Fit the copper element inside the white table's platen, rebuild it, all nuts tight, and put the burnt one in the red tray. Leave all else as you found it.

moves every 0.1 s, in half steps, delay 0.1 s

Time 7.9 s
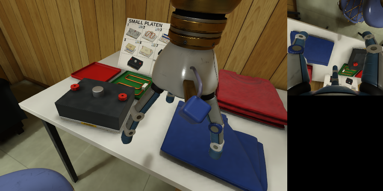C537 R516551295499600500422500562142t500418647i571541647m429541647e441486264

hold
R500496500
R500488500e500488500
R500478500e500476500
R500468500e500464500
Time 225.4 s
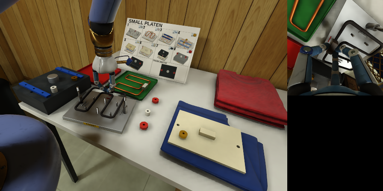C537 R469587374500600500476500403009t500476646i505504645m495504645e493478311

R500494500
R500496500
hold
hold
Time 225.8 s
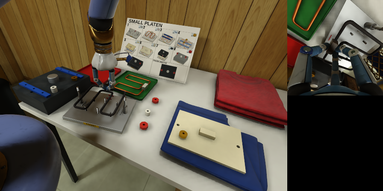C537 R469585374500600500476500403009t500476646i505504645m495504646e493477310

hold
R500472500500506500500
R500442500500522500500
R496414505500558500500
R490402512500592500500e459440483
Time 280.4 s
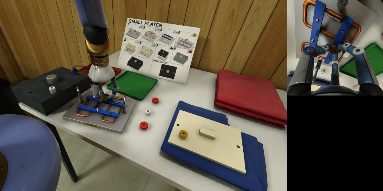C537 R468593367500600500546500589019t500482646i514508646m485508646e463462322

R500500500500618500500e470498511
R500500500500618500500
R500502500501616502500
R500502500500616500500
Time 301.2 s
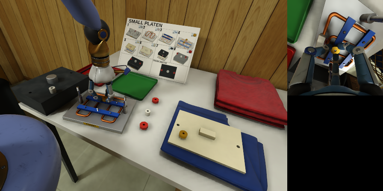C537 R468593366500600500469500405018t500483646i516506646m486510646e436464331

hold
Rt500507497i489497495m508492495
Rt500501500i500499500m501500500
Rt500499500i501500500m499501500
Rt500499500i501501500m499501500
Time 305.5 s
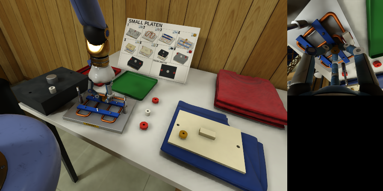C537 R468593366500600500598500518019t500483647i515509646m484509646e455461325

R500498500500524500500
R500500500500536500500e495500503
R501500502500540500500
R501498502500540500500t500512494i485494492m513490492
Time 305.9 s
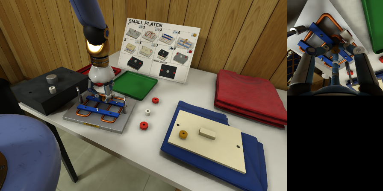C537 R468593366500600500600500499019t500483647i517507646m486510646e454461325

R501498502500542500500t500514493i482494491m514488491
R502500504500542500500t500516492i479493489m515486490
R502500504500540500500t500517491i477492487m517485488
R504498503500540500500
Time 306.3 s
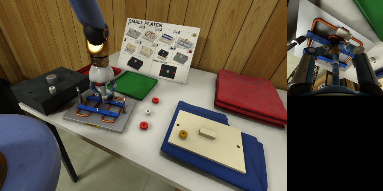C537 R468593366500600500595500470019t500483647i517507646m486511646e452461326

R504498503502542499500i476493487m516484488
R503498501502542499500i476495488
R502498499500540500500t500514493i481499491m513484490
R502498499500540500500t500516492i479499490m515481488
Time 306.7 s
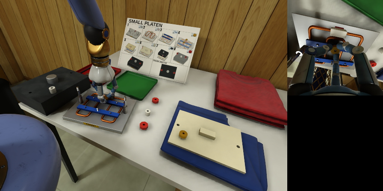C537 R468593366500600500582500443018t500484646i516504645m487512646e449461327

R502498499500542500500i477500490m515479488
R502498499500532500500i477501489m514478487
R501498497500516500500
Ri477502489m513477487
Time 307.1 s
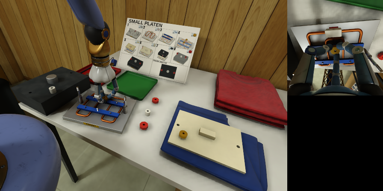C537 R468593367500600500566500425018t500484646i516503645m487513646e446462328

Ri476503489m513476487
hold
Ri476504489m513475487
hold
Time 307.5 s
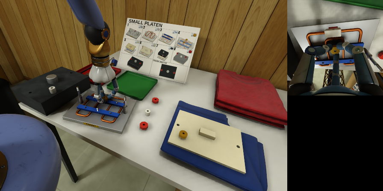C537 R468593366500600500565500424018t500484646i516504645m486512646e446461328

R499498498500508500500t501517491i475505489m513475487
R499500498500522500500
R499500498500530500500
R499498498500532500500
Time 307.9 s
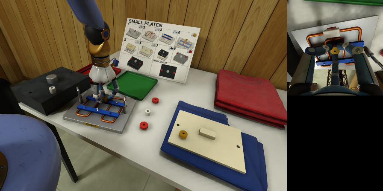C537 R468593367500600500557500418018t500484646i515505645m484510647e446462328

R499498498500526500500
R498500496500514500500
hold
hold
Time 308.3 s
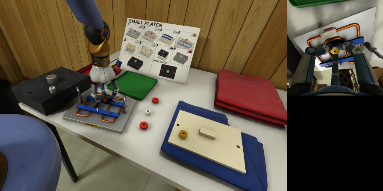C537 R468593367500600500545500411018t500484646i515505645m484510647e444462329

R499498498500516500500
R499498498500530500500
R498500496500534500500
R498500496500532500500
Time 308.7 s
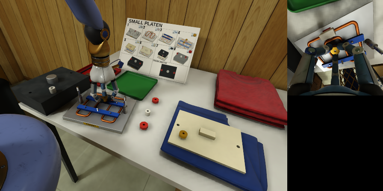C537 R468593367500600500533500406018t500484646i515505645m484510647e443462329

R499500498500522500500
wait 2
Rt501512494i482500492m515484489
R498498496t500504498i494500498m505494497
Rt500499500i500501500m499500500
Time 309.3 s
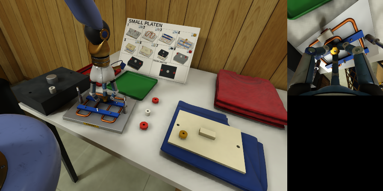C537 R468593367500600500522500403018t500484646i516504645m484510647e441462330

R499498498t500499500i500502500m498500500
Rt500499500i500503500m497500500
Rt500499500i501503500m497500500
Rt500494500i503505500m495502500
Rt500492499i505508500m495502500
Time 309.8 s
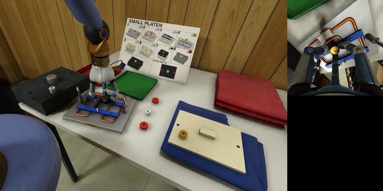C537 R468593366500600500521500402024t500481647i519505646m482511647e441462330

Rt500493500
Rt500497500i503504501
Ri501502501
hold
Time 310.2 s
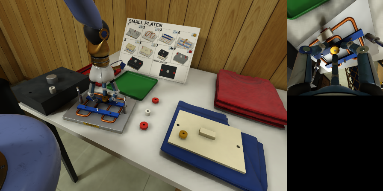C537 R468593366500600500521500402037t500473646i524513647m477513647e441462330

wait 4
R500476500500496500500
R504450498500490500500
R514428488498466501500
R532420479498442501500
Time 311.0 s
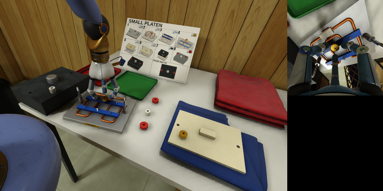C537 R468588366500600501525500403038t500473647i523513647m477513647e440459327

R560440464499428498500
R582470450499426498500
R593490445498426501500
R595496444498426501500e572496465
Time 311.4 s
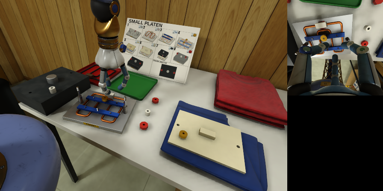C537 R480576359501600500567500426038t500473647i523513647m477513647e447451316

R594498442499424498500
R594500442499424498500
R593500445500426500500
R593500445500426500500
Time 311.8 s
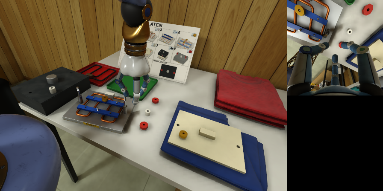C537 R500575347500600500596500473038t500473647i523513647m477513647e462451308

R594500442499424498500
R592500443499424498500
R592500443499426498500
R590506444499428498500
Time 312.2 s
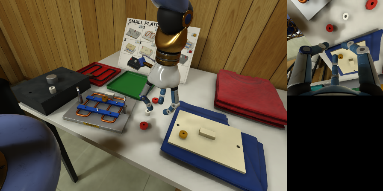C537 R520575335500600500596500529038t500473647i523513647m477513647e475454300

R577526453499432498500
R557542466500440500500
R531544482500456500500
R511538492499474498500
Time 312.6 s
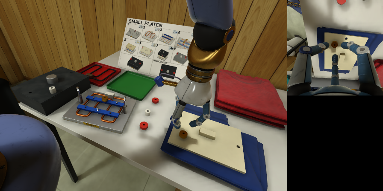C537 R537580325499600500570500571038t500473647i523513647m477513647e488460293

R502524499501488497500
hold
R500502500500498500500
hold
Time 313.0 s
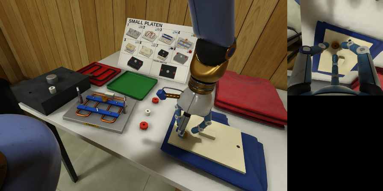C537 R538586324500600500561500580038t500473647i523513647m477513647e491463293

hold
hold
hold
R500512500
R500526500
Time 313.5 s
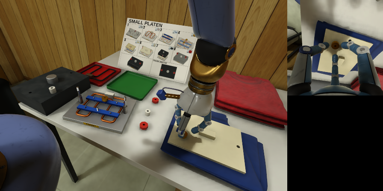C537 R538586324500600500560500580038t500473647i523513647m477513647e492463293

R501530502
R501524502
R500514500
hold
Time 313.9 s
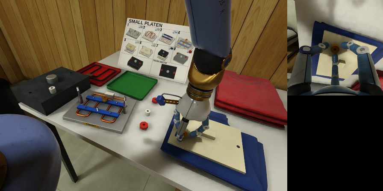C537 R538592324500600500560500580038t500473647i523513647m477513647e494467295

hold
hold
Rt500505500i495497500m505497500
hold
Rt500505500m505497500
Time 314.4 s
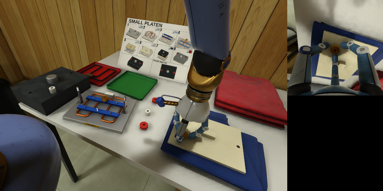C537 R538592324500600500560500580036t500474647i523513647m477513647e494467295

Rt500505500i495497500m505497500
Rt500505500i495497500m505497500
Rt500505500i495497500m505497500
Rt500501500i498499499m502499499
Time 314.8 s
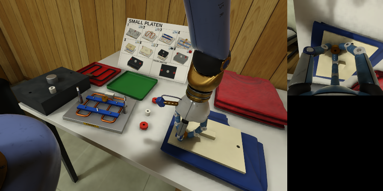C537 R538592324500600500560500580022t500481647i517509647m484509648e494467295

Rt500505497i493496496m507496496
Rt500509495i488493493m512493493
Rt500511495i486492492m515492492
hold
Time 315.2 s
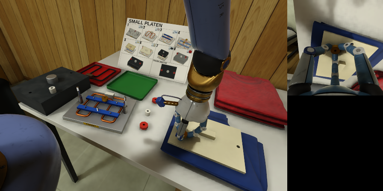C537 R538592324500600500560500580020t500482646i516509647m484508647e494467295

Rm514493493
hold
hold
R500482500500492500500
R496462500500476500500
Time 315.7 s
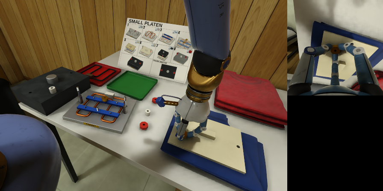C537 R538592324500600500560500580019t500482646i516509646m485508646e494467295

R479448507500442500500
R460446514500408500500
R443462521500392500500
R432482524498390501500
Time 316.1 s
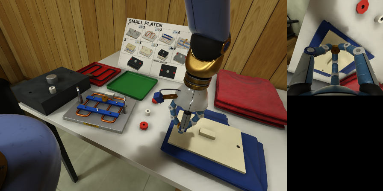C537 R534583326500600500523500597019t500482646i516509646m485508646e490460290

R427494529498390501500e488486486
R425500530500390500500e492490489
R424500528500392500500e494492492
R422500527498392501500
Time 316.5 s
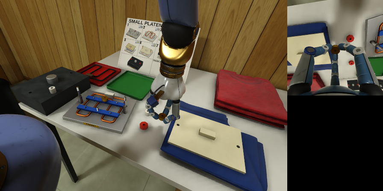C537 R519580331500600500444500583019t500482646i516509646m485508646e486456287

R423500529498390501500
R424500528498390501500
R424500528501390502500
R424500526501390502500
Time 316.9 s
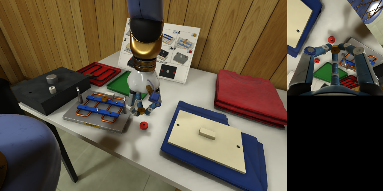C537 R502580337501600499401501515019t500482646i516509646m485508646e485455287

R424500526498392501500
R424500528498392501500
R425500530500390500500
R424500528501390502500
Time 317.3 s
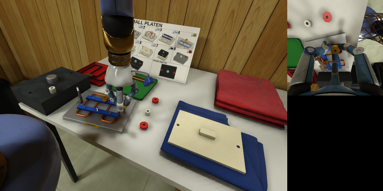C537 R485580343500600499422500438019t500482646i516509646m485508646e485456289

R424500526499392503500
R428500526500396500500i487491493m514494493e518524522
R444502522500418500500e516524521
R463504515501444502500
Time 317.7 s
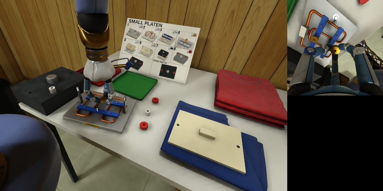C537 R469580349500600499492500400019t500482646i516509646m485508646e488460294

R480504506501470502500
R492502502500488500500
hold
hold
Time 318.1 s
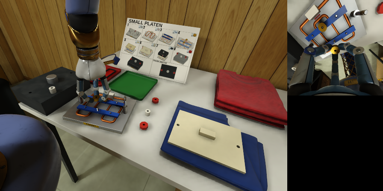C537 R464581351500600500519500402019t500482646i516508646m485508646e489463297

R500500500
hold
hold
hold
R497518499
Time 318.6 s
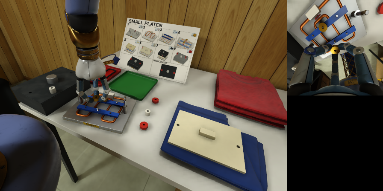C537 R464581351500600500519500402019t500482646i516508646m485508646e489463297

R497534499
R496540502
R498534501
R498526501
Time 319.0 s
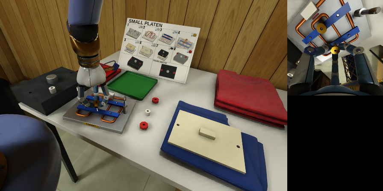C537 R463589351500600499519499402019t500482646i516508646m485508646e490467302

R500516500
R499508498
hold
R500500500
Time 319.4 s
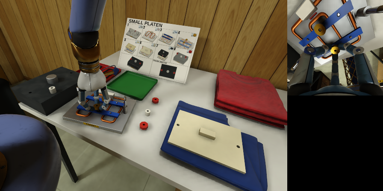C537 R463591351500600500519499402019t500482646i516508646m485508646e490468304

hold
Rt500510495i486493492
hold
hold
hold
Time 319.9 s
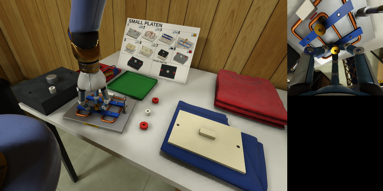C537 R463591351500600500519500402019t500483646i516509646m485509646e490468304

R500504500501500502500
R500510500
R500508500
R500504500
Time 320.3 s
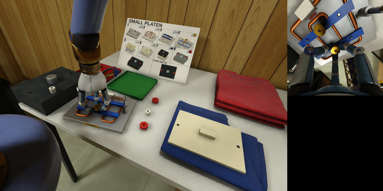C537 R463593351499600500519500402019t500483646i516509646m485509646e491469304

hold
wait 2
R500500500500516500500t500512494i482489490m517491491
R500502500500532500500t500513494i481489489m518491490
R500502500500544500500i480489489
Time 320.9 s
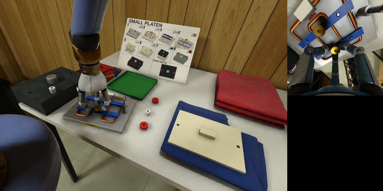C537 R463593351500600500515500401019t500483646i516509646m486509646e491469304

R500500500500556500500
R500500500500582500500
R501502502500604500500
R501502502500616500500
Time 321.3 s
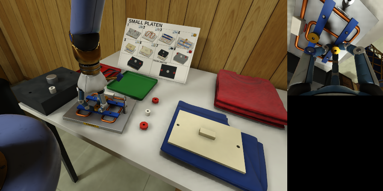C537 R463593351500600500471500404019t500483646i517508646m486509646e487466306

R503500501501618502500
R502500499501618502500e466482513
R502502499500618500500
R502502499500618500500
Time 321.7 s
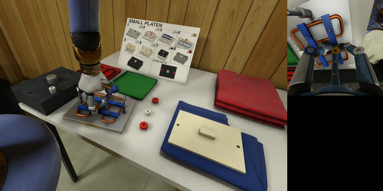C537 R464593352499600500404499471019t500483646i516508646m486509646e477461310

R502500499500618500500t501514493i480491489m517490490
R502500499500618500500
R502500499500616500500
R500500500500616500500
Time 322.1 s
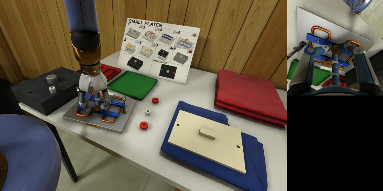C537 R464593351500600500411500546019t500483646i516509646m486509646e470458313

R500502500501618502500
R500500500501618502500
R499500498500616500500
R499502498500616500500
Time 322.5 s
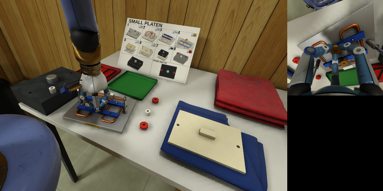C537 R464593351500600500479500598019t500483646i516509646m486508646e463456316

R500500500500618500500
R500500500500618500500
R500502500500616500500
R498500501501616502500
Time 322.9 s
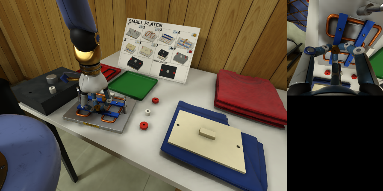C537 R464593351500600500562500578019t500483646i516509646m486508646e455456319

R498500501501618502500
R498502501500618500500e474502511
R498502501500616500500
R500502500500616500500t501513494i480489489
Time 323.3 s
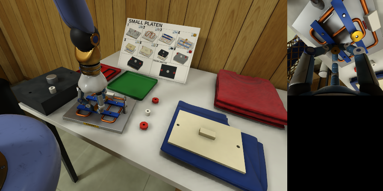C537 R464593351500600500600500502019t500483646i516509646m485508646e449456321

R500502500500616500500
R498502501500618500500
R498502501500618500500
R499502503501616502500
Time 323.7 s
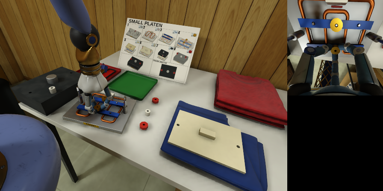C537 R464593351500600500557500418019t500483646i516509646m486508646e440457324

R501502502501616502500
R500502500498618501500
R500502500498610501500
R500502500500568500500
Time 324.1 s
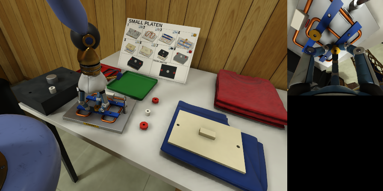C537 R464593351500600500483500401019t500483646i516509646m486508646e434459326

R500502500500524500500
hold
hold
Rt501510495i485492492m513493493
